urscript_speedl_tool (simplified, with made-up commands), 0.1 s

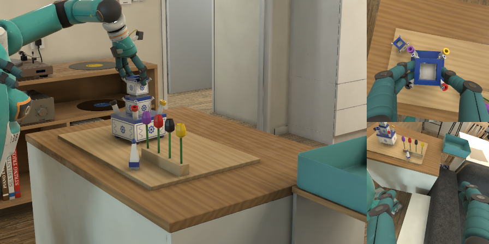R -360 203 1081, 61 66 44, 71 -22 -67, 126, tips 0 -75 146, 12 74 147, -12 74 147. L -150 337 1783, 29 92 26, 67 0 -74, 42, tips 0 30 145, 12 -29 147, -12 -30 147. Base. Camera 537, 0 26 97, 100 2 0

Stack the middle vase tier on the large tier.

right: speedl(in_tool([0.000, 0.000, 0.000, 0.00, 0.00, 0.00]), a=5)
right: rq_move(0)
right: set_thumb([0.000, 0.000, 0.000])
right: set_index([0.000, 0.000, 0.000])
right: set_middle([0.000, 0.000, 0.000])
left: speedl(in_tool([-0.011, -0.004, 0.037, 0.00, 0.00, 0.00]), a=5)
left: rq_move(198)
left: set_thumb([0.000, 0.000, 0.000])
left: set_index([0.000, 0.000, 0.000])
left: set_middle([0.000, 0.000, 0.000])
set_base([0.000, 0.000, 0.00])
